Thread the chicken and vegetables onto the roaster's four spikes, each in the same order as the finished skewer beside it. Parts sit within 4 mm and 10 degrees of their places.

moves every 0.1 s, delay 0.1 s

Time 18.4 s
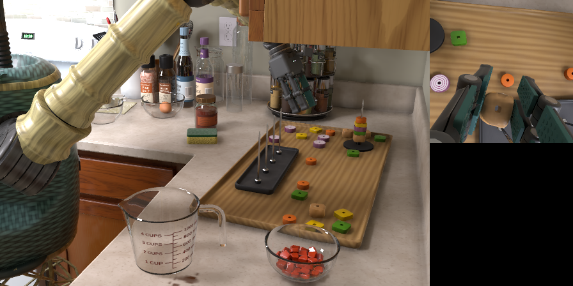C520 R560598593540587470439500421032e488510507

R487491447499491500500
R487491448499491501500
R487492449500492501500
R487492449500492501500
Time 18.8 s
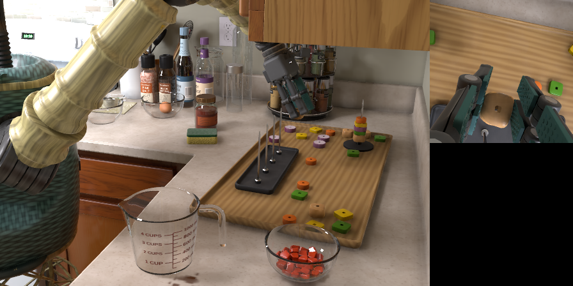C520 R554594570544587475450500413032e482507480

R487492450499492501500
R489492455499493500500
R492494469500496500500
R495496481500498501500
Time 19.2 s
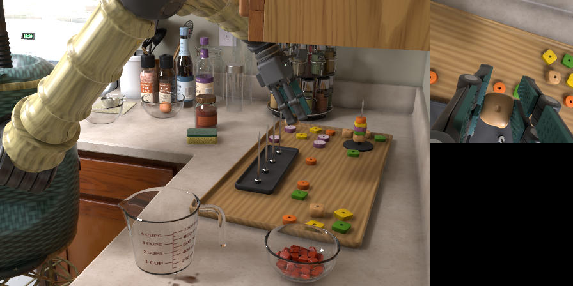C520 R549591549546587481461501408032e473510454

R498499492499499501500
hold
hold
hold
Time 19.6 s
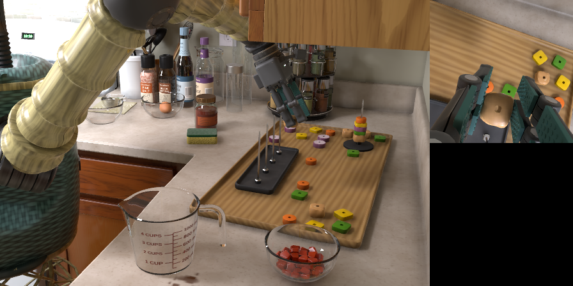C520 R547590543546587482464500407032e471512448

R494500501
R486500502
R475501505
R467502507e493497497
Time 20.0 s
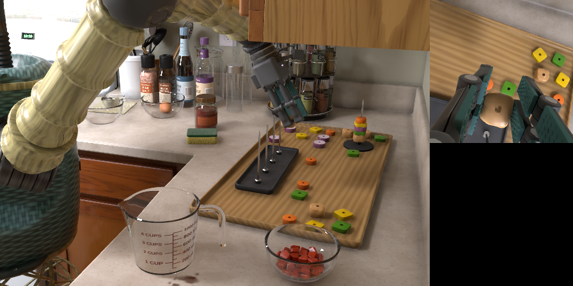C520 R545590544546587482463500407032e470511448

R466503507e502507492
R471504505e506510492
R483508502e505506496
R492512502e505503501
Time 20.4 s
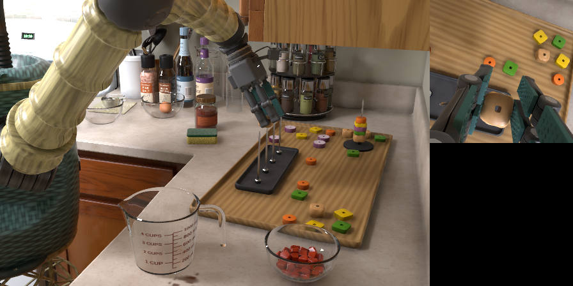C520 R531591546547587482464500407032e470512445

R497515502
R500517501
R500525500
R500534500
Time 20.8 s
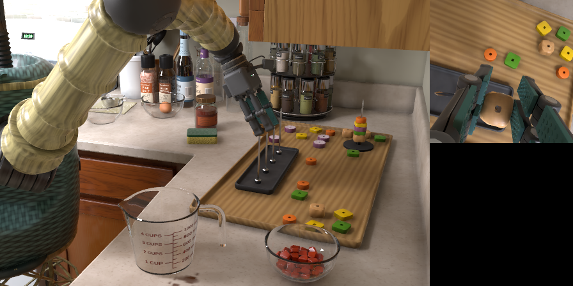C520 R529598547546587482463500407033e472514446

R500541500
R500542500
R499540500e518512508
R499535501
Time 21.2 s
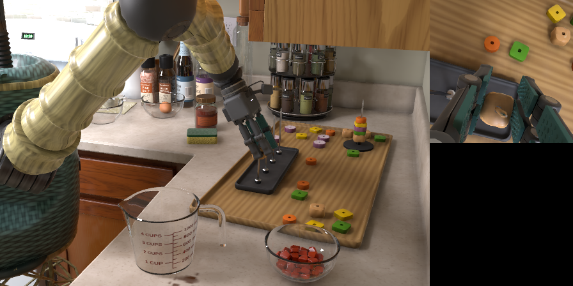C520 R529614547546587482463500407032e478517450

R499525500
R500515500
R499507500
R499503500500500500510
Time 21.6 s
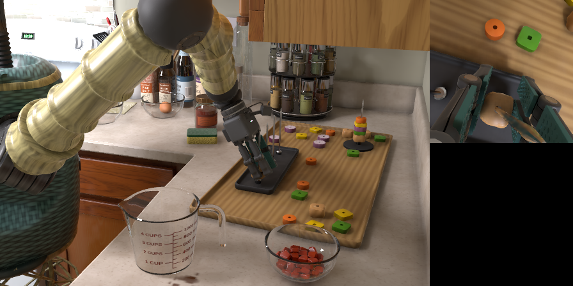C520 R529626547546587482463500407032e483520452

hold
hold
R500499501
hold
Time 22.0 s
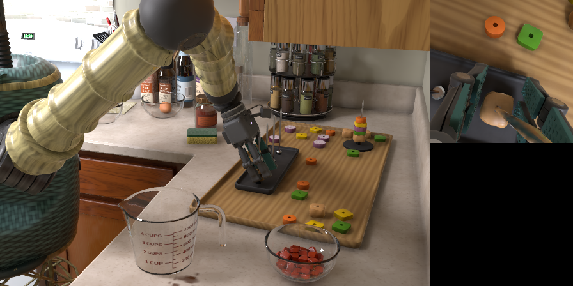C520 R529627547546587482463500407043e484521453

hold
hold
R500494500
R500486500
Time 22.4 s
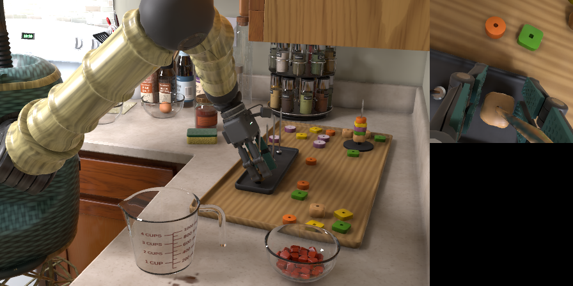C520 R529627547546587482463500407043e484521453

R499473500
R499463500
R500455501
R501452500
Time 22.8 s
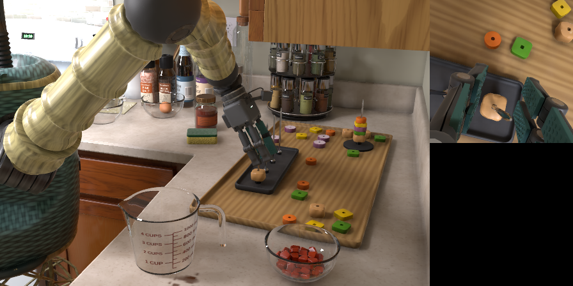C520 R529614547546587482463500407043e479517450

R503457497e484494488
R506468492e489500486
R513485485500499499500
R518500478500498500500
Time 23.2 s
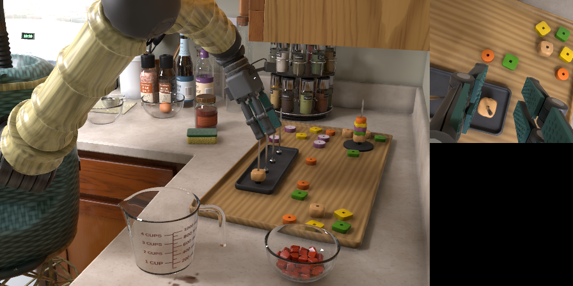C520 R531597544546587482464500407043e472515444

R523513472500498500500
R526521468500498500500
R527526465499498499500
R527526465499498499500
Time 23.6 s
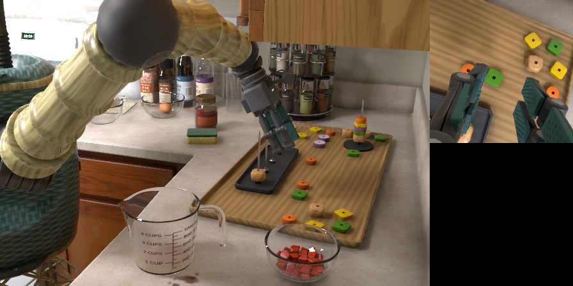C520 R541603531547587484467500406043e472523434

R527525465500497500500
R527525466500497500500e501532472
R525524468e501530476
R522521472500499499500
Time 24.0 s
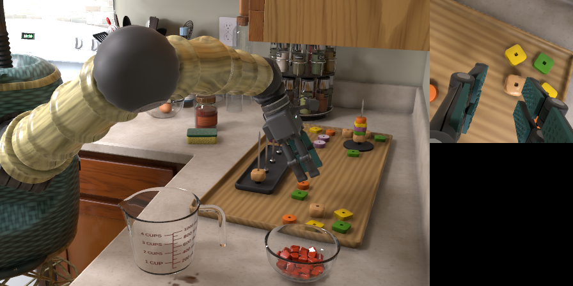C520 R553615516547587486470500404043e472536422

R515515480499498499500
R509508488
R504503495
R501500500500500500500
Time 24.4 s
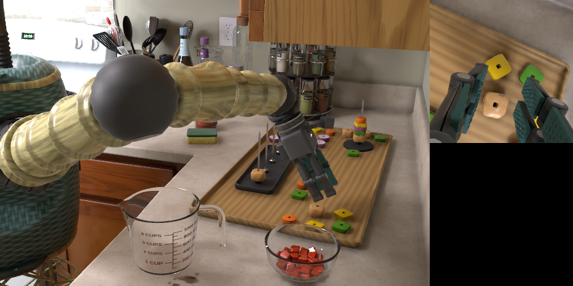C520 R559621508548587486472500404043e472544415

hold
hold
R499505501500498500500
R500511501500496500500
R500518500500496500500
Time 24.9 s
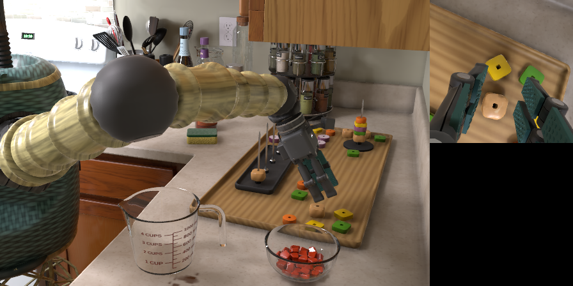C520 R559621508548587487473500404043e472545415

R499522500500497500500
R499519500
R499513500500499500500
R500506501
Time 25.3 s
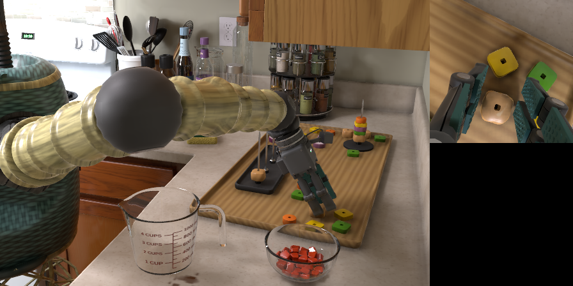C520 R559630508548587489478500403043e473548414

R500502501
hold
R499500501500500500488
hold
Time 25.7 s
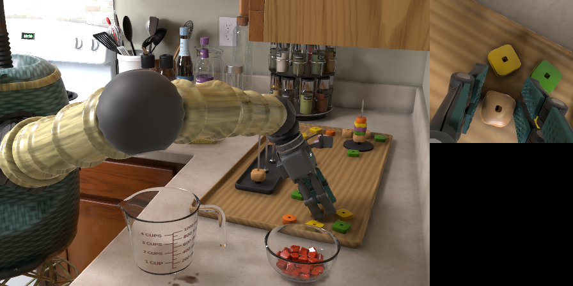C520 R559631508549587489478500402043e473549414

hold
hold
R500498500
R500493500500500500497
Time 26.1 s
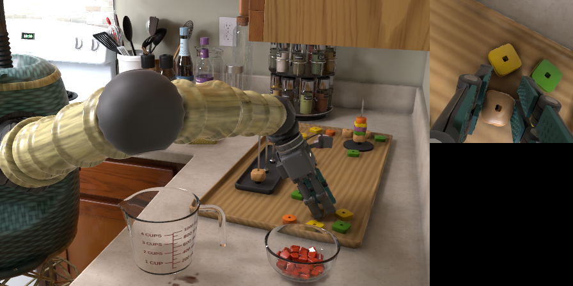C520 R559631508549587489478500402033e474549414

R499486501
R499476503
R499468508500501500500
R497467520500502500500
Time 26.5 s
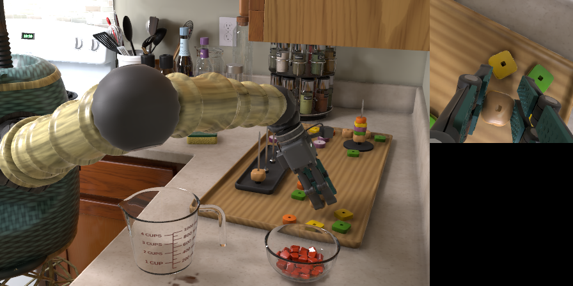C520 R559624509549587489478500402032e472547414

R496470533500503500500
R496472542499504500500
R495472547499504500500
R494473548500504500500
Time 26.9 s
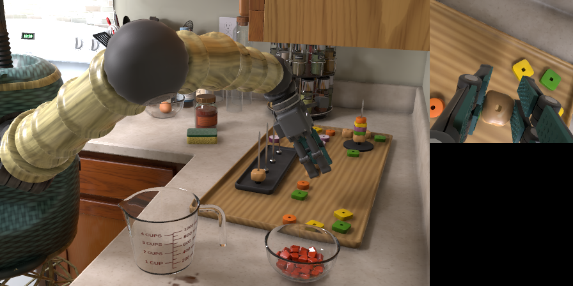C520 R558611523548587486473500404032e475534426

R495472547501504500500
R495472547501503500500
R495473546500503500500
R495475543500504499500e506480540
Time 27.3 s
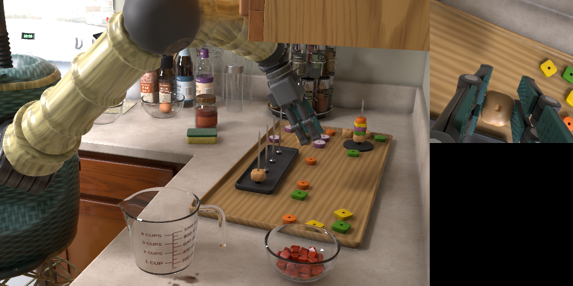C520 R556599544547587484468500405032e479521445

R496477539500503499500
R497483529500502500500
R498489518
R499495508
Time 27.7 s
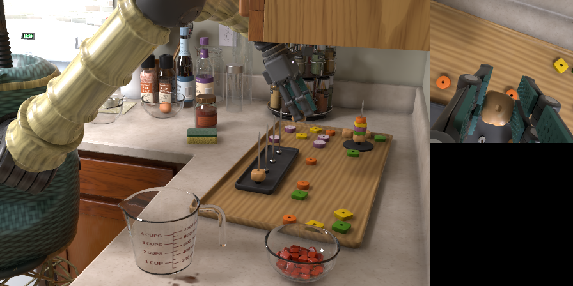C520 R554591559547587481464500407032e481513461

hold
hold
hold
hold
R493500501
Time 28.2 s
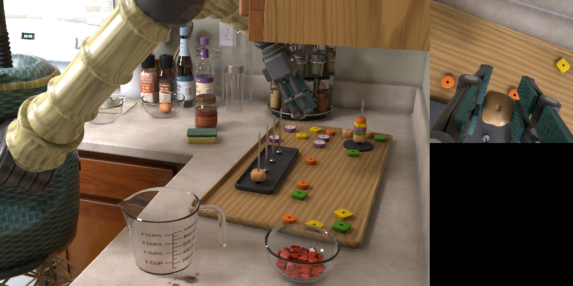C520 R554590560547587482464500407032e481512463

R486500502
R475500504
R466502506
R465503507
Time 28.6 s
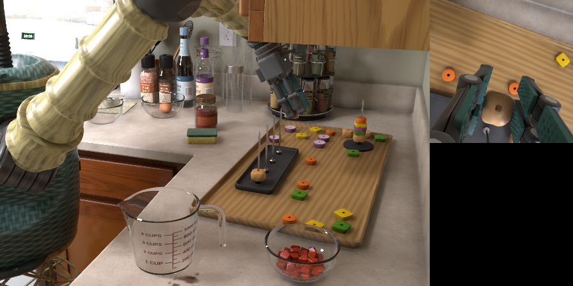C520 R548590561547587482464500407032e479511462

R470503506
R481507504
R491513502
R498516501
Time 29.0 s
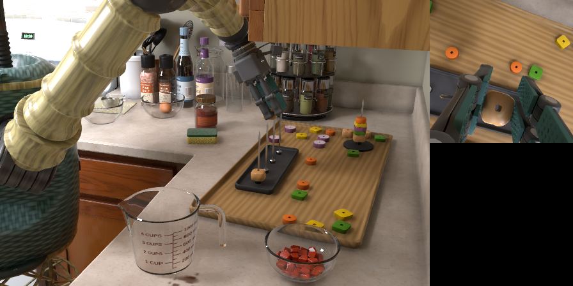C520 R536592563547586482464500407032e476508463

R500518500
R500524500
R500532500
R500540500e516512507
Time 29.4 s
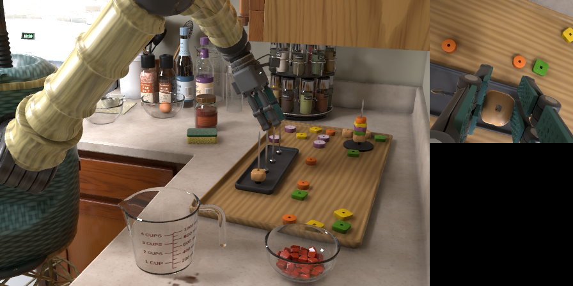C520 R535601563547586482464500407032e479509465

R500544500e518514509
R500541500e517513510
R500535500
R500526500
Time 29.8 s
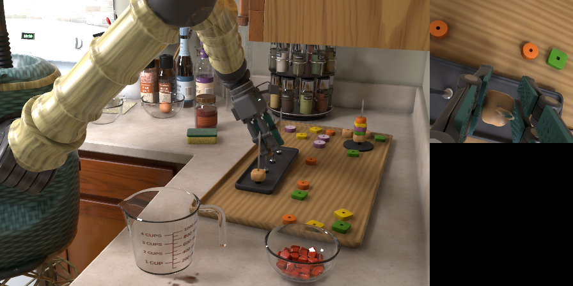C520 R535618563547586482464500407032e486514469

R500516500
R500507500
R500502500500500500511
hold
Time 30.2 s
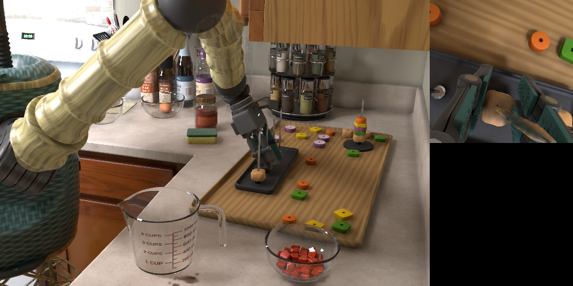C520 R535627563547587482464500407032e489517471

hold
hold
hold
hold
R499493500
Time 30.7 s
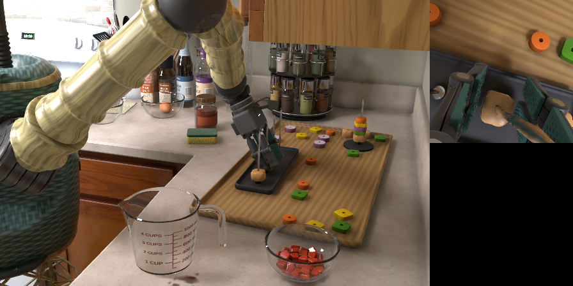C520 R535627563547587482464500407043e489517471

R499484500
R500470501
R500458501
R500450501
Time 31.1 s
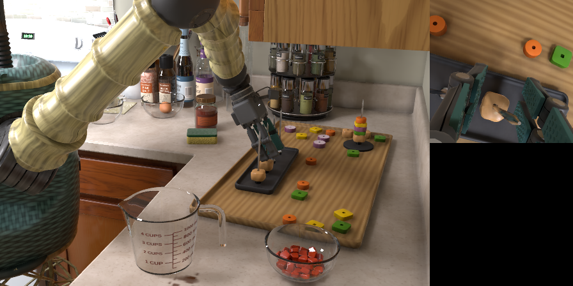C520 R535617563547587482464500407043e486515469

R500447500
R501448503
R503454506e489491497
R509470515e498495509
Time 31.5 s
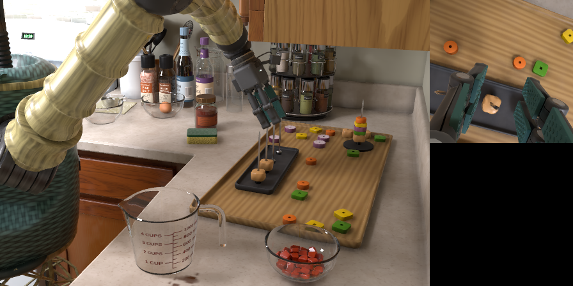C520 R536595564547587482464500407043e478509465

R515486524500500500500
R522502534500499500500
R527511541500498500500
R530517543
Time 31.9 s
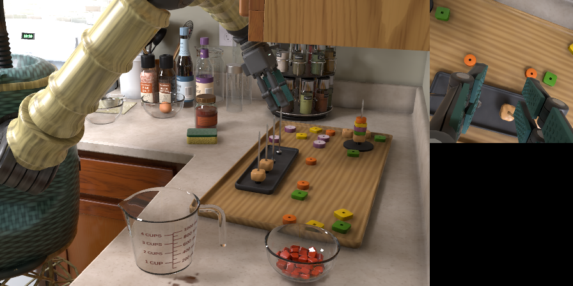C520 R543590575546587483465500406043e480507473

R532518542500499499500
R534518541
R535517540500499499500
R535517540
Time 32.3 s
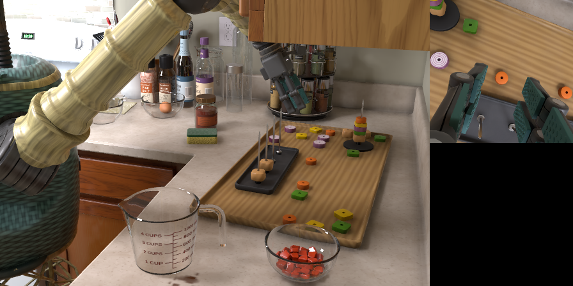C520 R557597593546587482466499406043e489511493

R535517540501498499500
R536517540
R537517539
R537517539
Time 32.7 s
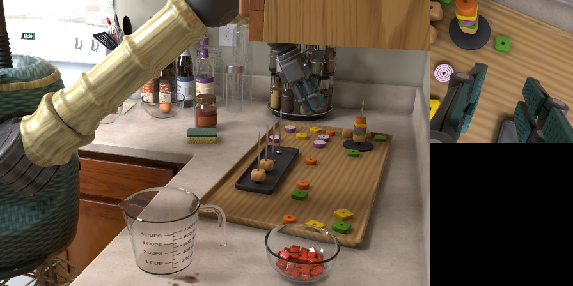C520 R573604610546587483467499406043e498520512

R536516539500499499500
R536516539
R536517539
R537518539501499498500
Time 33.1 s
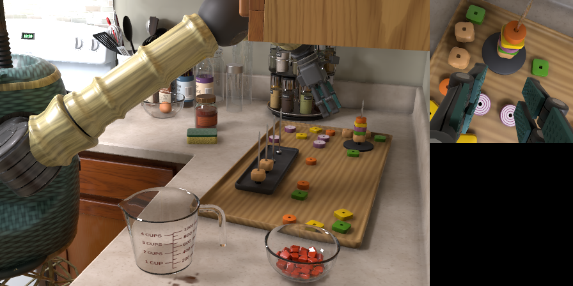C520 R589611626546587483468499405043e504533531

R537517536501498498500
R533515526500498499500
R528514514500498499500
R520510501500497498500
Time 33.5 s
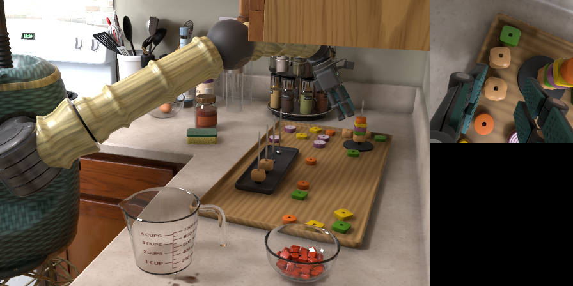C520 R604618639546587484469499405043e508550550

R511506492
R505501492
hold
hold
